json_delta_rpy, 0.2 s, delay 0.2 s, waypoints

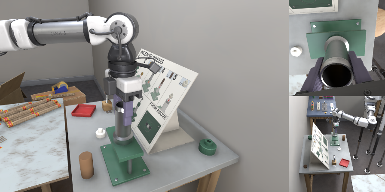R 687 14 940, 0 0 -100, -25 -97 0, 43. Base. Camera 412 -289 1192, 70 58 -42, 66 -75 5

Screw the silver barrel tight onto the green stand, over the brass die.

{"arm": {"position": {"x": 1.4, "y": 1.3, "z": 0.7}, "rotation": {"roll": 0.0, "pitch": 0.0, "yaw": -0.6}, "grip": 0.51}, "base": {"forward": 0.4, "left": 0.4, "turn_left": 0.0}}
